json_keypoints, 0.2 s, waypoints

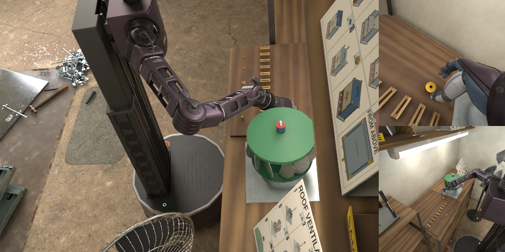R 511 -237 70, 3 27 -96, 99 -11 0, 46, tips 13 10 105, 20 68 105, 5 68 105, -8 34 56, -18 33 50. Base. Camera 379 -1284 1356, -13 62 -77, 98 -2 -18
{"arm": {"points": [507.8, -269.3, 186.0, 478.3, -233.5, 70.6, 543.8, -240.8, 70.4], "thumb": [12.7, 9.9, 104.8], "index": [20.1, 68.3, 105.3], "middle": [5.2, 68.5, 105.1], "ring": [-8.2, 33.8, 55.6], "little": [-18.0, 32.9, 50.0]}, "base": [0.0, 0.0, 0.000]}

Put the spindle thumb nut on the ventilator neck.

{"arm": {"points": [508.3, -267.7, 177.5, 478.7, -231.8, 62.1, 544.4, -239.2, 61.9], "thumb": [12.8, 9.7, 104.8], "index": [20.1, 68.2, 105.3], "middle": [5.1, 68.5, 105.0], "ring": [-8.2, 33.8, 55.7], "little": [-17.8, 32.9, 50.0]}}
